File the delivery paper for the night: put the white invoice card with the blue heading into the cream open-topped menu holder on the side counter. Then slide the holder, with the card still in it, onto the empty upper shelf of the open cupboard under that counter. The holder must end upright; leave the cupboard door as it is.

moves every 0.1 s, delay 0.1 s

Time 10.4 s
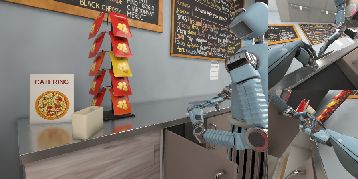C505 R636572551488599497403488477087t607588573i526682612m506701611r491684611l462672584e729479562 L604568527515550585492587451022t516439628i525401628m506400627r489402623l472400606e624560408

Ri506496503r492500499
Rt500501500r492500499 Lt500499500
Ri501497503r493501499
Rt500501500i497498503r497501499
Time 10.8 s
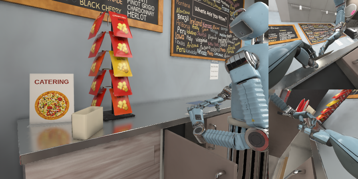C505 R636572552488599497403488478088t607587573i530682612m506701611r482684610l462672584e729479562 L604568527515550585492587451022t516439627i524401627m506400627r489403623l472401606e624560408

Rt500499500i494497504r502501500
Ri493497504r505500501
Rt500499500i493497503
Rt500501500i495496503
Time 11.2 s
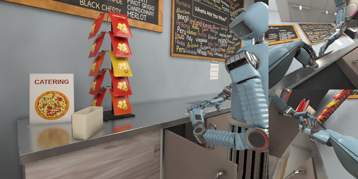C505 R636572551488599497403488477089t607587573i525684612m506701611r484685610l462672584e729479562 L604568527514550585492587451022t516438628i524401627m506400627r489403623l472401606e624560408

Ri499498501
Rt500501500i503499499
Rt500499500i506500499r501499500
R500502501t500499500i507498500r501499501
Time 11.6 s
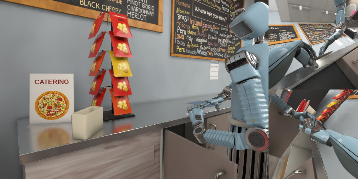C505 R636572551489599497403488477088t607588573i526684610m506701611r485685610l462672584e729479562 L604568527515550585492587451021t516438628i524401627m506400627r489403623l472401606e624560408

Ri507497502r501498501
R500499500t500501500i504496504m499500500r500498502
R498490503i500497504r499497503
R496479505500500500500t500501500i495497504 L499499501500500500500
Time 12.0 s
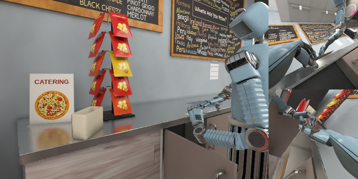C505 R636570552489599498403489477087t607588573i532682613m505701611r486683612l462672584e728477562 L604568527515550585492587451021t516438628i524401627m506400627r489403623l472401606e624560408

R493468508500500503500t500499500i494500501r499500500 L499489502e490499495
R491461511499501506500i496502499r500502499 L500479503t500492499i500508500m500508500l501502500e483498490
R489458513499501508500i499502498r500502498 L501474504t500491499e485498492
R488457514500501509500t500501500m501500500 L502470507t500490500i501503501m500504500r500502500e491499498
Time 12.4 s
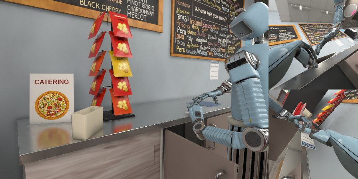C505 R633556556483598497404482478088t607587573i526682613m505701611r485684612l462672584e729469560 L604562529515550585492586450013t516434627i524406627m506404627r489404623l472402606e620560406

R488457514502501508500 L503465512t500488499m500501500l500501500e488501503
R488457514505500508500t500501500 L501462516500500500500t500490499
R487457513508499508500t500499500 L491462517499499501500
R487457513510498507500t500499500 L479465516497499501500t500504500
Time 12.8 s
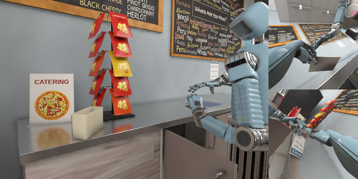C505 R627537562470595502407471477087t607588573i526683612m506701611r485684611l462672584e733463556 L604546535514551585491586450000t516422627i525406628m506406627r489406623l473403606e612560406

R487457513511498507500 L466473512494498501500t500498498i498508498m500506499r500504500l500504500
R487458513512498507500t500501500 L456481509493497502500t501491495i498510497m500505498r500501500l500502500
R488461512512497506500 L455484507494497502500t502485493i497511496m499508498r500503500l500503500
R490465510511498505500t500501500 L460486507494497502500
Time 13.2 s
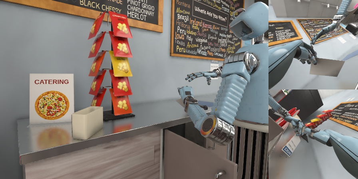C505 R621518569460590517411467469088t607587573i526683612m506701611r485684611l462672584e735459553 L588536539511559580491581442000t516423625i525411627m507409627r489408623l472406607e579552408

R493474508508499504500t500499500 L469490506495497502500
R495483506505499503500 L479493503497498502500
R498491503503499502500 L490497501i499509497
Rt500501500 L497499500t501489497
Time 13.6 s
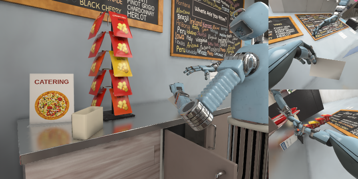C505 R617507573455585526414466463088t607587573i526683612m506701611r485684611l462672584e735456552 L576532541507564576491577436000t516421623i524411627m505410627r489410623l472407607e559537409

hold
Rt500501500
Rt500499500 L498499500499500500500
Rt500499500 L488494498498503501500
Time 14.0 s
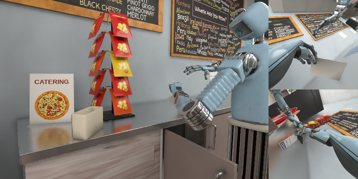C505 R617507573455585526414466463087t607588573i526683612m506701611r485684611l462672584e735457552 L576532541507564576491577436000t516422624i525412627m505409627r489410623l472407607e559537409

L476488495496508503500m500507497
R499500499t500501500 L465483492493511504500e478469498
L459477490491511506500
Rt500501500 L460471486489509507500
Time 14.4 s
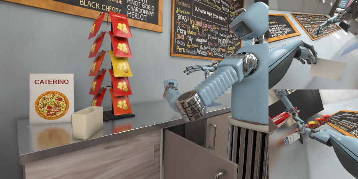C505 R617507573455585526414466463088t607588573i526683612m506701611r485684611l462672584e735457552 L562525538513572568476569431000t516422624i525412627m506410627r489410623l472407607e549524408

Rt500499500 L464468482487505507500
L470465478486500508500
L474463475485496509500
Rt500501500 L477464474485495510500
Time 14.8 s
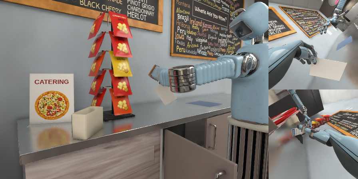C505 R617507573455585526414466463088t607587573i526683612m506701611r485684611l462672584e735457552 L548512529507585553468552421000t516422624i525412627m506410627r489410623l472407607e543503405

L477464475485495510500e508437489
Rt500501500 L477465476484495509500e510451493
Rt500499500 L476466476484495509500e509461498
L474467475485494510500
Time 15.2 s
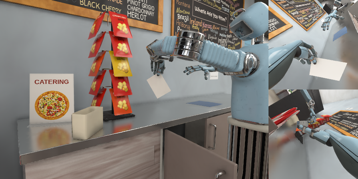C505 R617507573455585526414466463087t607588573i526683612m506701611r485684611l462672584e735457552 L536494515489595528469523408000t516422624i525412627m506410627r489410623l472407607e547471399

Rt500499500 L473470474486493510500
Rt500501500 L471475473487491510500m500508496
L468479473489489510500
Rt500501500 L466486473491487510500
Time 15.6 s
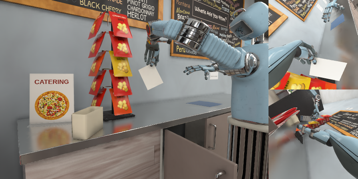C505 R617507573455585526414466463088t607587573i526683612m506701611r485684611l462672584e735457552 L525484504474596509477503403000t516422624i525412627m506410627r489410623l472407607e548465399

Rt500499500 L465493473493485510500
Rt500499500 L465499475495484509500
L466505477497483509500
Rt500501500 L467509478500483509500
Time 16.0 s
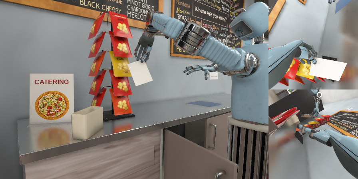C505 R617507572455585526414466463088t607587573i526683612m506701611r485684611l462672584e735457552 L507481491460591491504492400000t516422624i525412627m506410627r489410623l472407607e548470397

L467513479501483509500
Rt500501500 L467514480501483509500e502518492
Rt500499500 L468515480501484509500e504517490
L468515480501484509500
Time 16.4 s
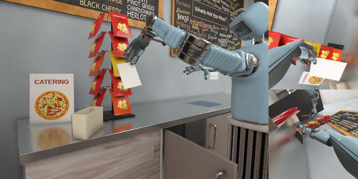C505 R617507572455585526414466463087t607588573i526683612m506701611r485684611l462672584e735457552 L493486482452586482530496405000t516422624i525412627m506410627r489410623l472407607e548479393

L468514480502483509500
Rt500501500 L468515480502483509500t502489497i497509496
L467515480501483509500
Rt500501500 L467515480501483509500
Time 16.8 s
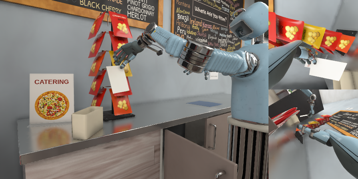C505 R617507572455585526414466463088t607587573i526683612m506701611r485684611l462672584e735457552 L480490474448581472551503414000t516422624i526412627m506410627r489410623l472407607e549483391

Rt500499500 L468515481501484509500
Rt500499500 L468515481502484509500
L468515480502483509500
Rt500501500 L468516480501484508500e497500504
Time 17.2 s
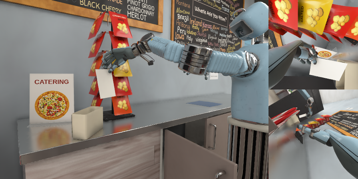C505 R617507572455585526414466463088t607587573i526683612m506701611r485684611l462672584e735457552 L466496464446575460570513430000t516422624i526413627m506410627r489410623l472407607e549486391

L468515481501484508500e495498507
Rt500501500 L469514482501484508500e492500512
Rt500499500 L472514484501486508500e492505512
L478511488501490506500
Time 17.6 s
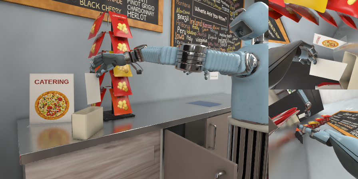C505 R617507572455585526414466463087t607588573i526683612m506701611r485684611l462672584e735457552 L452501456449569449583523450000t516422624i526413627m506410627r489410623l472407607e547485395

L486509492500493504500
Rt500501500 L494506496
hold
Rt500501500
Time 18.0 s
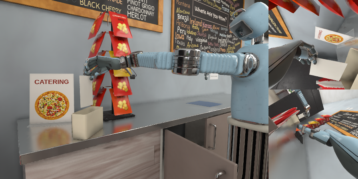C505 R617507572455585526414466463088t607587573i526683612m506701611r485684611l462672584e735457552 L446503452451567445586528457000t516422624i526413627m506410627r489410623l472407607e544488399

Rt500499500
L500503500500500501500
Rt500499500 L501511502502497503500t502489497i495509496m499508495
Rt500501500 L503520503503496504500
L503530503501497503500
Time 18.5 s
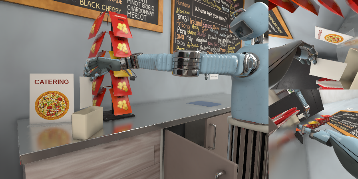C505 R617507572455585526414466463088t607587573i526683612m506701611r485684611l462672584e735457552 L447505452450567445586530459000t516422624i525412627m506410627r489410623l472407607e544491399

Rt500501500 L502536502500499501500
Rt500499500 L500539500
Rt500499500 L500538499e503520502
L501532500e503515501
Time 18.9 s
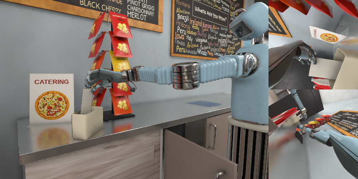C505 R617507572455585526414466463088t607588573i526683612m506701611r485684611l462672584e735457552 L447523453450566444586533462000t516422624i523411627m505411626r489410623l472407607e545503401

Rt500501500 L501525500e502513502
L500520500e502512502
Rt500501500 L500515500e502509502
Rt500499500 L500507500e501504501
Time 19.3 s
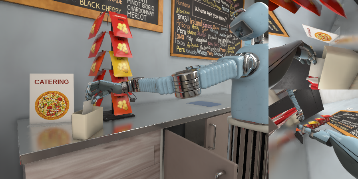C505 R617507572455585526414466463087t607588573i526683612m506701611r485684611l462672584e735457552 L447533453450566444586533462000t516422624i523411627m505411626r489410623l472407607e546508402

L501502500
R501500500
Rt500501500
hold
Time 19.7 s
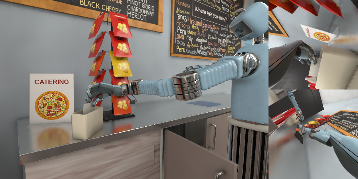C505 R617507572455585526414466463088t607587573i526683612m506701611r485684611l462672584e735457552 L448535454450566444586533462000t516422624i523411627m505411626r489410623l472407607e546509402

Rt500501500 Lt501490498i499510495
Rt500499500 Lt500496501i500505498m501504498
Rt500499500 L500499500t500500499i499500500m500499500
Lt500502499i499497500m500498500r500497500l500497500
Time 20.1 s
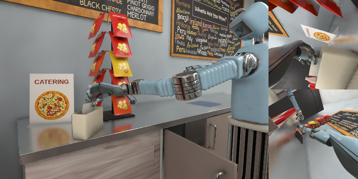C505 R617507572455585526414466463087t607588573i526683612m506701611r485684611l462672584e735457552 L448535453450566444586533462000t516423625i524412627m505411626r489410623l472407607e546509402

Rt500501500 Lt500502499i500496500m499497500r500496500l500496500
Li500497500
Rt500501500
Rt500499500 Lt501502501i500490501m500490501r500491500l500491500
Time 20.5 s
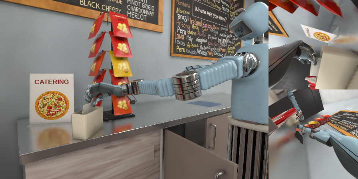C505 R617507573455585526414466463087t607588573i526683612m506701611r485684611l462672584e735457552 L447535453450566444586533462002t515426625i523408627m505407626r489406623l472403607e546509402

Lt501501502i501489500m500493500r500493500l500489500
Lt501497501i501490500m501490501r500489500l500490500
Rt500501500 Lt500500501
L501499504
